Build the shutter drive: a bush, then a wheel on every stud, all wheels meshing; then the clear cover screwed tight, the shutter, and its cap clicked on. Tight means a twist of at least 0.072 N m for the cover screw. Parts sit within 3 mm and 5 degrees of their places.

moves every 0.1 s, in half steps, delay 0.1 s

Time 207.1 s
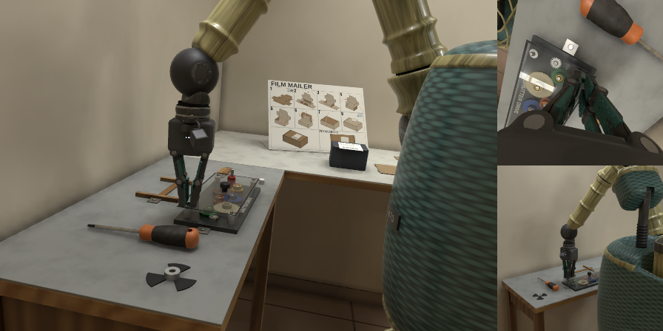C514 R476562417501600499400501509008e544409446

R510502497504618501500e527496385
R509502495504618501500e527502383
R505502495504604501500e523508394
R503502496504582501500
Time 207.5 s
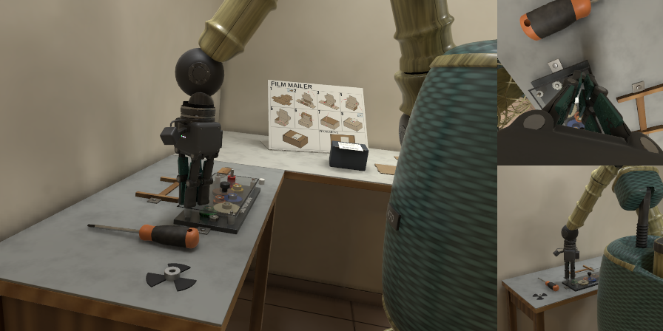C514 R478562416500600499434501575008e550408424

R502502500502552500500
R500502502
hold
hold
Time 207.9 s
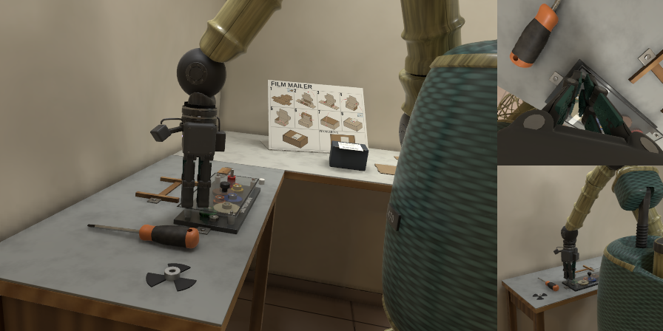C514 R479562415500600499478501598008e553409413

R499502506502476500507
R499500510502446500500
R494502513500418500500e481492574
R490500513500398500500e476494598
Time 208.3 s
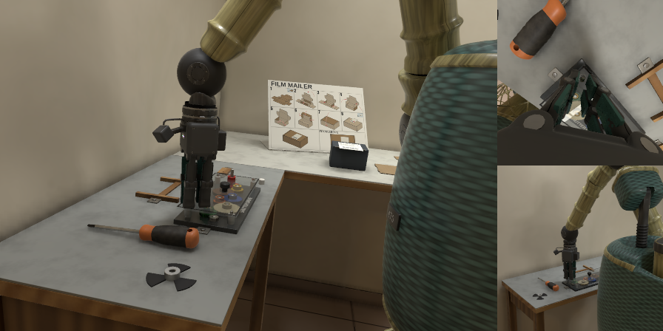C514 R479562416500600500459500591015e552408417

R489500508500388500500e473500603
R487502506500388498500e471506601
R485500504500388498500e471512599
R486500500500386500500e469516601
